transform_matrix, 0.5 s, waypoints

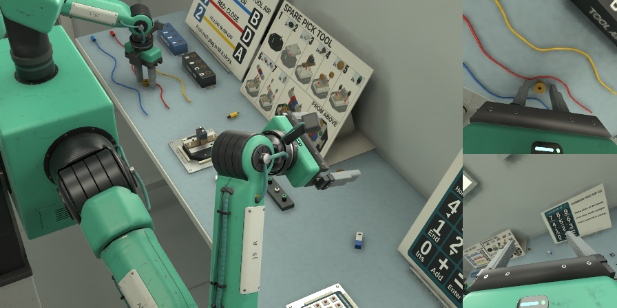R 435 -424 1360, 90 18 -40, 4 -94 -34, 110. L 451 575 899, -1 0 -100, 41 -91 0, 42. Base. Camera -122 -1189 2125, 33 69 -64, 89 -45 -2
right matrix: 0.439 0.037 0.898 0.435 -0.286 -0.941 0.178 -0.424 0.852 -0.335 -0.403 1.360; gripper: 0.110
left matrix: 0.913 0.407 -0.006 0.451 0.407 -0.913 0.002 0.575 -0.004 -0.004 -1.000 0.899; gripper: 0.042
base: 0.000 0.000 0.000

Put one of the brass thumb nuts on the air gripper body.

right matrix: 0.438 0.037 0.898 0.434 -0.286 -0.941 0.179 -0.424 0.852 -0.335 -0.402 1.360
left matrix: 0.911 0.412 -0.007 0.451 0.412 -0.911 0.002 0.574 -0.006 -0.005 -1.000 0.898; gripper: 0.000
